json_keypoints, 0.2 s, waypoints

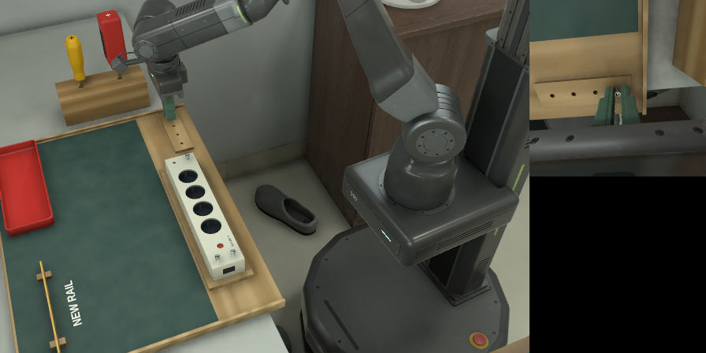R 491 -346 34, 0 0 -100, -7 -100 0, 8. Camera 789 701 910, -32 -63 -71, -89 45 0
{"arm": {"points": [491.3, -345.4, 153.9, 492.2, -331.7, 33.9, 490.2, -359.7, 34.0]}}

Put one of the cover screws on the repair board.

{"arm": {"points": [491.9, -345.1, 153.8, 493.0, -325.8, 33.8, 490.2, -364.7, 33.8]}}
